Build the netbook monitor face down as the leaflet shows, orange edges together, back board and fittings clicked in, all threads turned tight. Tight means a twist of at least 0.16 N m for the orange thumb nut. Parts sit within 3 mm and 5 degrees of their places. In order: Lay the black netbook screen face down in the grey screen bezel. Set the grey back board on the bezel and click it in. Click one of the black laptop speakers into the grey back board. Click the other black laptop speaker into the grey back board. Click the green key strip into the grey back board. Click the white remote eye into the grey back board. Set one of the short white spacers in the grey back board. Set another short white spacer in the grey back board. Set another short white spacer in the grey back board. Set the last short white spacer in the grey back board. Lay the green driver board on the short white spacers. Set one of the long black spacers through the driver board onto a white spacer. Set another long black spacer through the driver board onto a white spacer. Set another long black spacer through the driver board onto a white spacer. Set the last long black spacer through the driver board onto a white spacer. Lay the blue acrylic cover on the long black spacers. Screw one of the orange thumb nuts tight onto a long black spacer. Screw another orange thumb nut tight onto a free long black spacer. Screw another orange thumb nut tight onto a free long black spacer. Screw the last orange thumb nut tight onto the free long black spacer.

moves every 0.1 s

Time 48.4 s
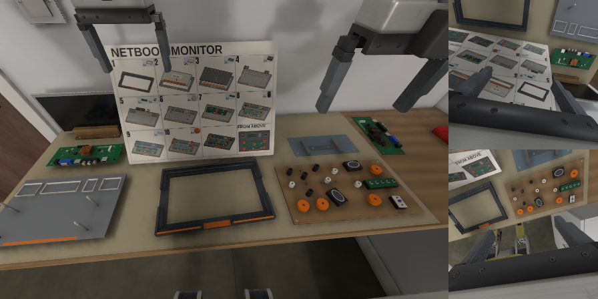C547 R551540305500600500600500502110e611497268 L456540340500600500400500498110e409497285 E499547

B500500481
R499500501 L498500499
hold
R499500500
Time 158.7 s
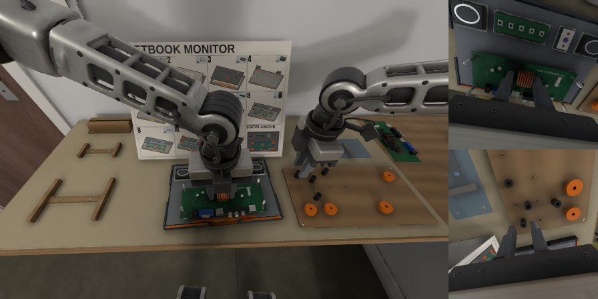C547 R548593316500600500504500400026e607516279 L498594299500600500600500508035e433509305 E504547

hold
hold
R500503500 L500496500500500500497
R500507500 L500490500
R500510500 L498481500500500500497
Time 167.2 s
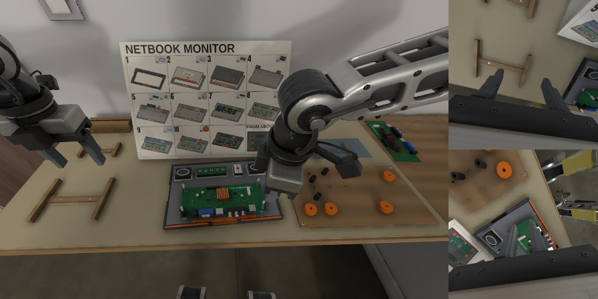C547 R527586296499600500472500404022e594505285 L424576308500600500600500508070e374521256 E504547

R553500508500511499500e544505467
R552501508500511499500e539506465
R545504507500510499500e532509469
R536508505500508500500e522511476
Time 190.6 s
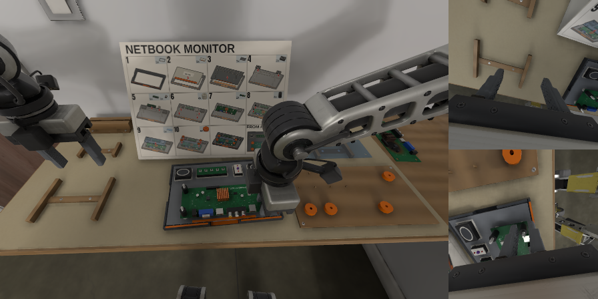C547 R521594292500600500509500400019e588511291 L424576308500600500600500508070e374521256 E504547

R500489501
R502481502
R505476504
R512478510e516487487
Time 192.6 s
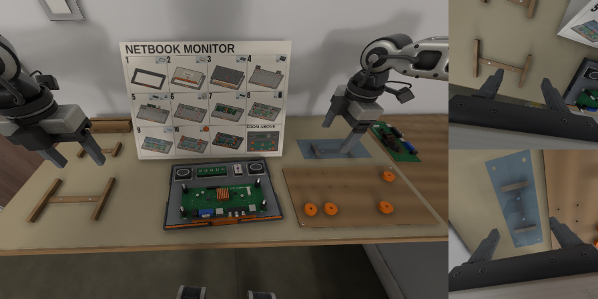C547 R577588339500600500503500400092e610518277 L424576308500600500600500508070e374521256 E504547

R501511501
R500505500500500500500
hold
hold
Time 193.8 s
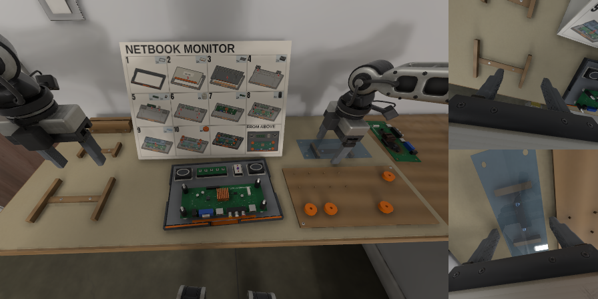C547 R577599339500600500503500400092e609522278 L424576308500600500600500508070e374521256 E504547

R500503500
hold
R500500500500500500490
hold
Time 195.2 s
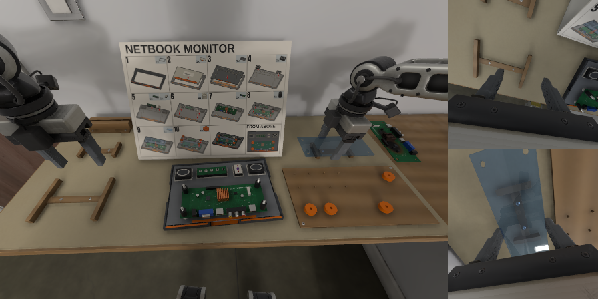C547 R577596339500600500503500400077e609522278 L424576308500600500600500508070e374521256 E504547

R499469499e500484497
R493467496
R484472492
R472482485500499500500
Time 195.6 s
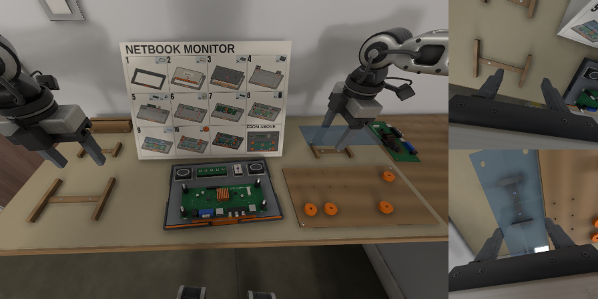C547 R572583337500600500503500400077e609515276 L424576308500600500600500508070e374521256 E504547

R461491480
R455497477500499500500
R452499475
R450500474499499500500e484490512
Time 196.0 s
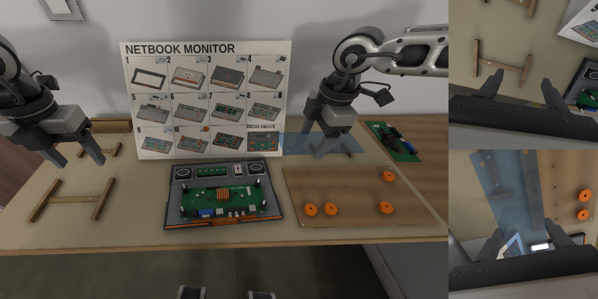C547 R552582326500600501504501400077e606513279 L424576308500600500600500508070e374521256 E504547

R450500474
R451500474500499500500
R451500475500498501500
R451500475
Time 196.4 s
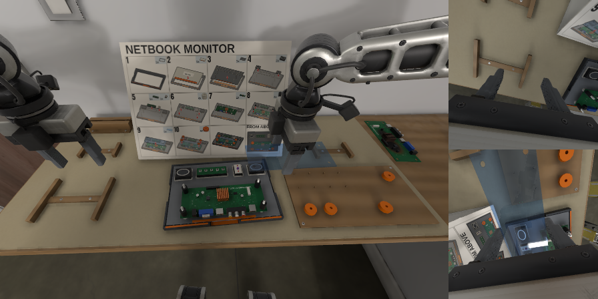C547 R531582315500600500506500400077e596509286 L424576308500600500600500508070e374521256 E504547

R451500475
R451500474500499500500e463491516
R451500474
R452500475500499500500
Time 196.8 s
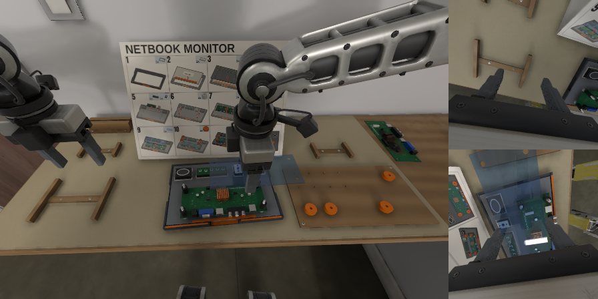C547 R510582304501600500507500400077e580506293 L424576308500600500600500508070e374521256 E504547

R455501477500499501500
R464504481
R474507486
R486508493
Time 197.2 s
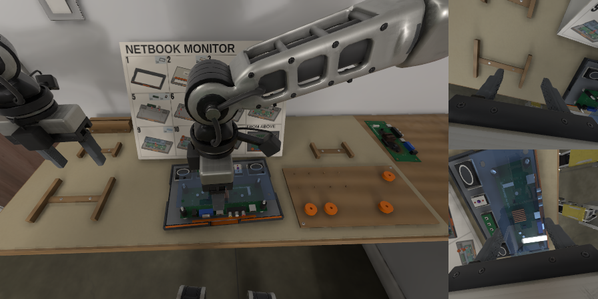C547 R496584297500600500508500400077e565506297 L424576308500600500600500508070e374521256 E504547

R494507498
R499504500
hold
hold
R501502500500499500500
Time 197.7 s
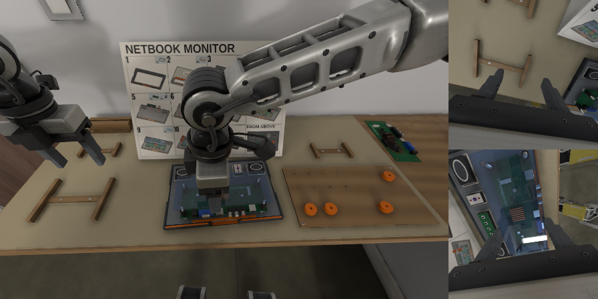C547 R495585297500600500508500400077e563507297 L424576308500600500600500508070e374521256 E504547

R501505500
R501507500
R500508500
R500509499
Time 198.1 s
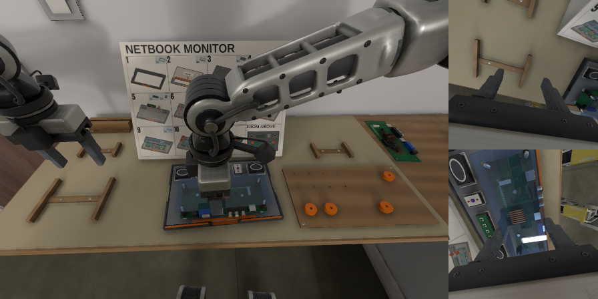C547 R495588297500600500509500400077e563509298 L424576308500600500600500508070e374521256 E504547

R500509499
R500508500
R500505500
R500502500
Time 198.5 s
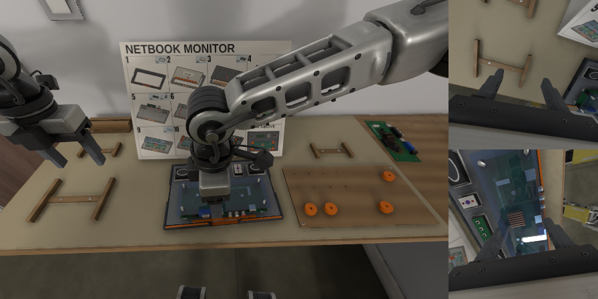C547 R495591297500600500509500400077e563510298 L424576308500600500600500508070e374521256 E504547

hold
hold
R500500500500500500510
hold
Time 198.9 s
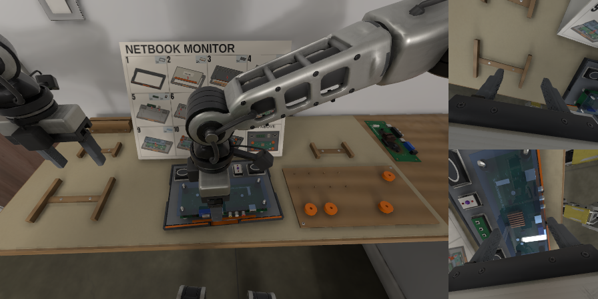C547 R495591296500600500509500400087e562510298 L424576308500600500600500508070e374521256 E504547

hold
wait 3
R500496500500500500497
R502492500500499500497
R508488500500496500500
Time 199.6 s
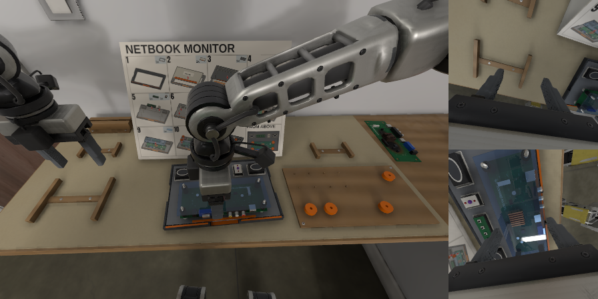C547 R496589296500600500510500401084e563509298 L424576308500600500600500508070e374521256 E504547

R518486499500492500495e518489494
R532490498500487500500
R544495497500481500489
R551498497500478500500
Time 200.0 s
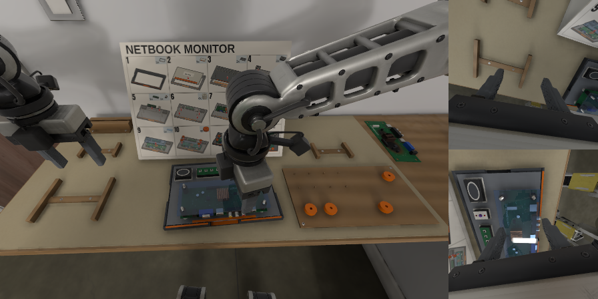C547 R511586295499600500533501405068e577507294 L424577308500600500600500508070e374521256 E504547

R554499497500477500488
R555500497500476499500
R556500497500476499488e551505467
R556500497500476499500e550506461
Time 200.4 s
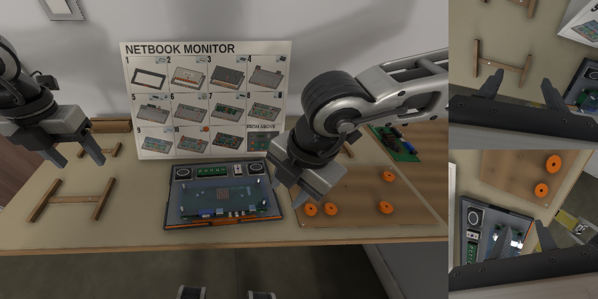C547 R535585294499600501563501423044e600509283 L424576308500600500600500508070e374521256 E504547

R555501497500476499493e547510457
R552502497499477499500e542513456
R547505497499479499500e533515459
R535511498500484499500e522515470
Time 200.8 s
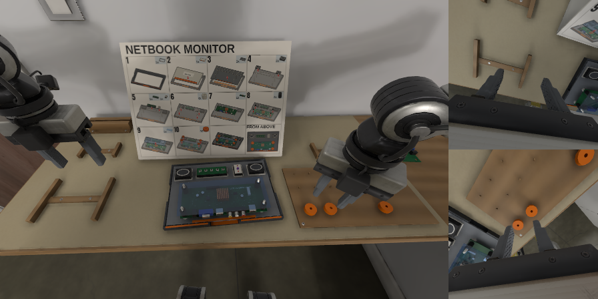C547 R556587293500600500585500447037e618515264 L424576308500600500600500508070e374521256 E504547

R523516499500490499500e514511481
R511515500500495500500
R503512500
hold
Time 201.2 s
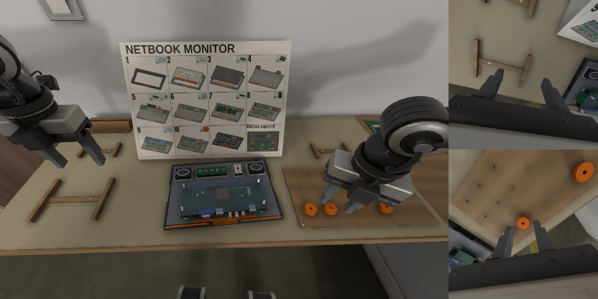C547 R560593292500600500588500453037e622519259 L424576308500600500600500508070e374521256 E504547

R500502501
R500500501
hold
hold
R500503500
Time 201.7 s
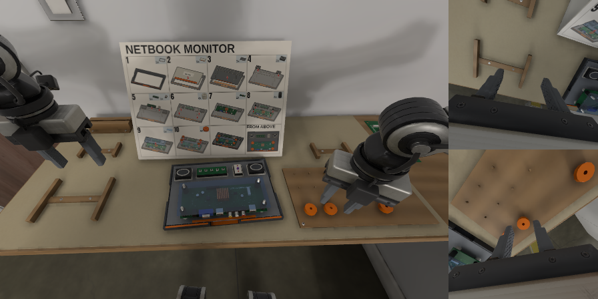C547 R560593293500600500588500453037e622519259 L424576308500600500600500508070e374521256 E504547

R500506500
R500510499
R500511499
R500509500
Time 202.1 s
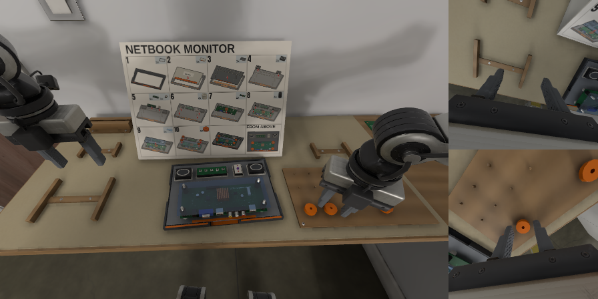C547 R560597292500600500588500453037e622520260 L424576308500600500600500508070e374521256 E504547

R500507500
hold
R500501500
hold
R500500500500500500481
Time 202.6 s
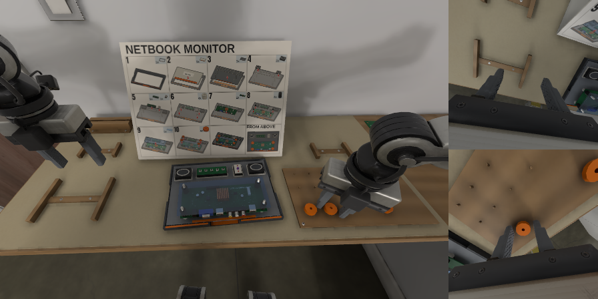C547 R560599292500600500588500453037e621521261 L424576308500600500600500508070e374521256 E504547

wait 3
R500500500500500500490
R500500500500500500490
R500500500500500500490
hold
hold
R500495500
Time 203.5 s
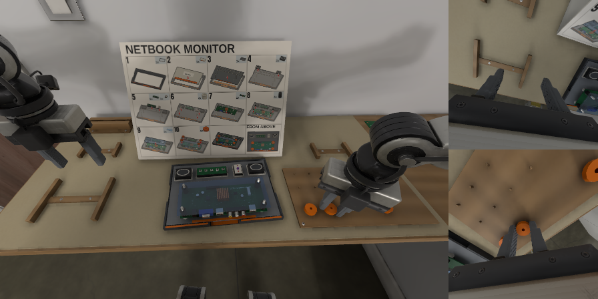C547 R560599292500600500588500453024e621521261 L424576308500600500600500508070e374521256 E504547

R499488500
R498478500500499500500
R496472500500497500500
R487472499500491500500
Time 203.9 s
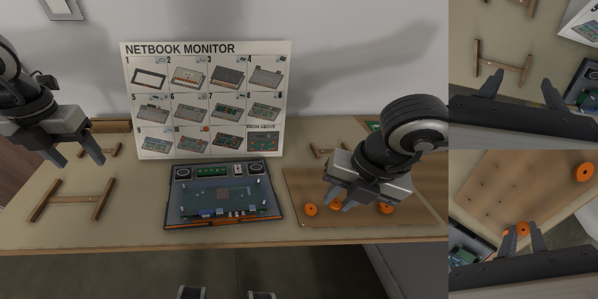C547 R560590292500600500589501454024e622518259 L424576308500600500600500508070e374521256 E504547

R476477499500484500500e484481519
R462486499500475499500
R452493498500469500500
R447496497499466500500
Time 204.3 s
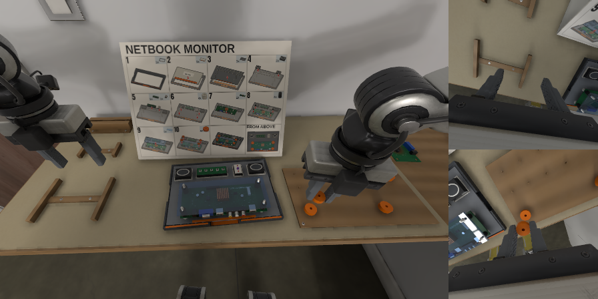C547 R545583292500600501599500487024e612511272 L424576308500600500600500508070e374521256 E504547

R446496497499465500500
R446497497500465501500e451492537
R446497497500465501500e450495532
R446497497500465501500e448498527
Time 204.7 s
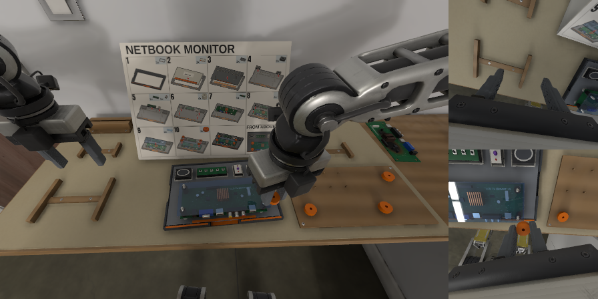C547 R521582290501600500592499539024e590507289 L424577308500600500600500508070e374521256 E504547

R446497498500465501500e448499522
R446496498500465501500e448502518
R446496497500465500500
R447498497500465500500
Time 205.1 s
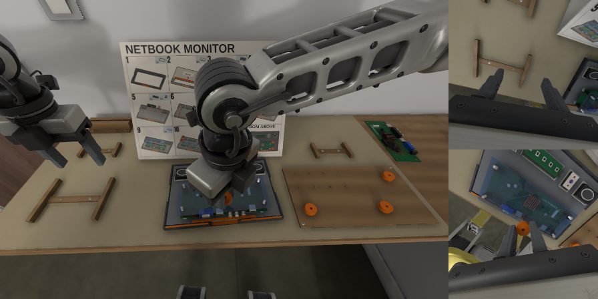C547 R497580289501600500560500580024e567508297 L424576308500600500600500508070e374521256 E504547

R450499498500467501500
R460502498501473501500
R471505499501480501500
R484507500500489501500
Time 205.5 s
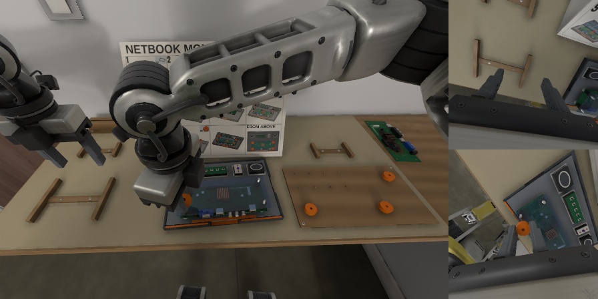C547 R480581288500600500523500597024e550512299 L424576308500600500600500508070e374521256 E504547

R494506500500496500500
hold
R500501500
hold
hold
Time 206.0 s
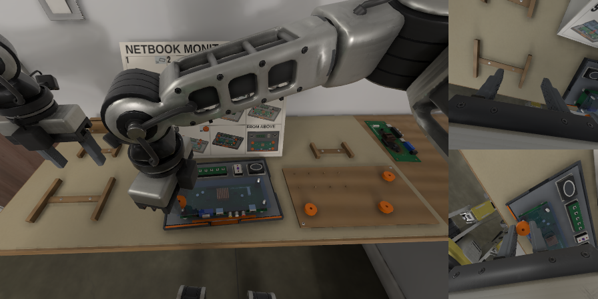C547 R478582288500600500519500598024e548513299 L424576308500600500600500508070e374521256 E504547

R501503500
R501505500
R501507500
R500508500
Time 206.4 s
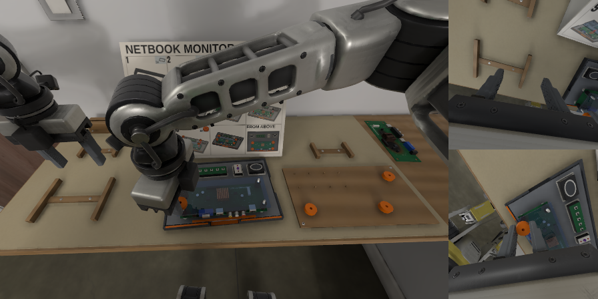C547 R478584289500600500519500598024e548514299 L424576308500600500600500508070e374521256 E504547

R500508500
R500507500
R500506500
hold
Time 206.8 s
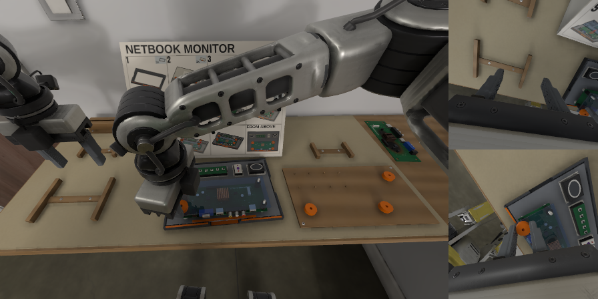C547 R478587288500600500519500598023e548516300 L424576308500600500600500508070e374521256 E504547

R500503500
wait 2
R500503500500513500500e499496499
R500503500500528500500
R500503500500542500500
